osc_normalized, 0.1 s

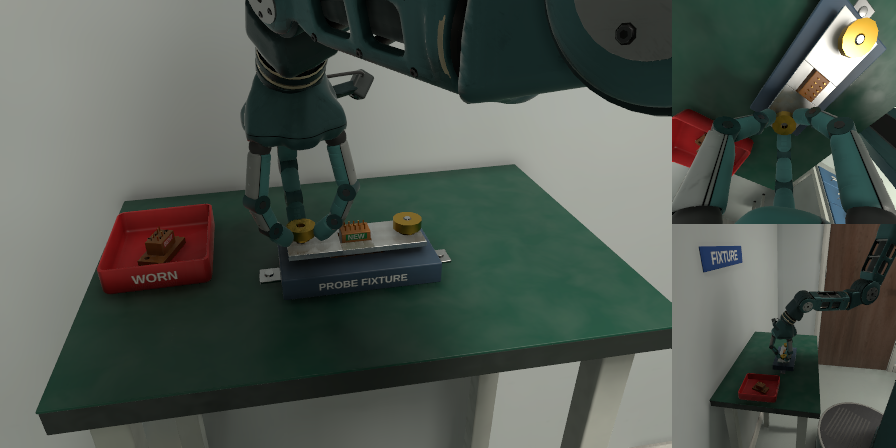R 333 351 61, 0 0 -100, -80 -60 -1, 25, tips 0 -20 154, 18 11 154, -18 11 154. Base. Camera -102 129 326, 81 34 -48, 37 -93 -4

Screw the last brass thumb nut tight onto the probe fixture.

[0.002, -0.002, -0.001, -0.005, 0.003, -0.304, 0.89, 0.000, 0.063, -0.031, -0.073, -0.040, -0.051, 0.076, -0.044, -0.049, 0.000, 0.000, 0.000]
